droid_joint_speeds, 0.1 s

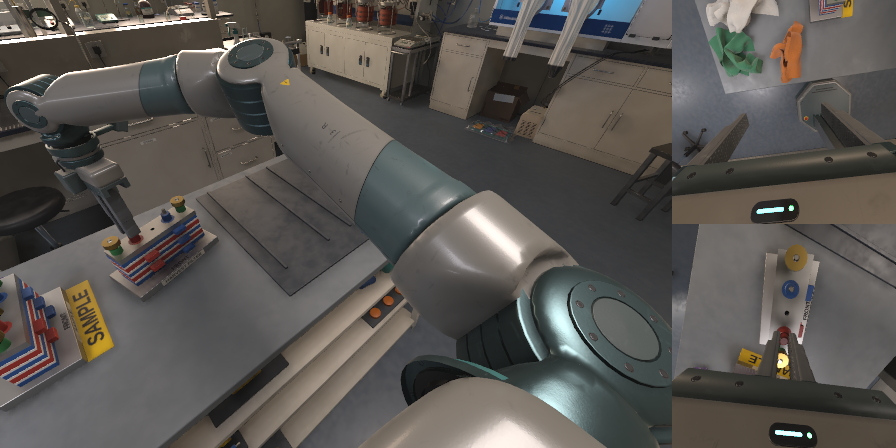R joints 102 9 -108 60 108 -83 -58, 744 -48 142, 0 0 -100, -96 -28 0, 15. L joints 136 68 -94 120 -53 113 -120, 385 379 380, -1 -1 -100, 0 -100 1, 128. Torso joints 699. Base. Head -43 42. Camera 116 -55 570, 54 -51 -68, -69 -73 0

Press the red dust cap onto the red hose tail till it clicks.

[-0.05, -0.01, 0.00, -0.04, -0.03, 0.02, -0.02, 0.95, -0.01, -0.01, -0.01, -0.02, -0.01, 0.00, -0.01, 0.00, -0.001, 0.000, 0.000, 0.00, 0.00, 0.00]
